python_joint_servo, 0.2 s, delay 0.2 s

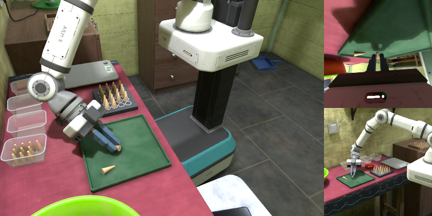R joints -15 67 77 -130 -69 35, 568 302 34, -46 61 -64, -80 -60 -1, 11. Torso joints 486. Base. Camera 715 721 506, -46 -64 -62, -83 56 4
arm.servo_j([-0.264, 1.174, 1.342, -2.274, -1.205, 0.611])
arm.gripper.move(0.011)
torso.move(0.486)
base.move(0.000, 0.000, 0.000)

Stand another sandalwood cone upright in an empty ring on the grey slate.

arm.servo_j([-0.280, 0.886, 1.873, -1.925, -0.659, 0.416])
arm.gripper.move(0.009)
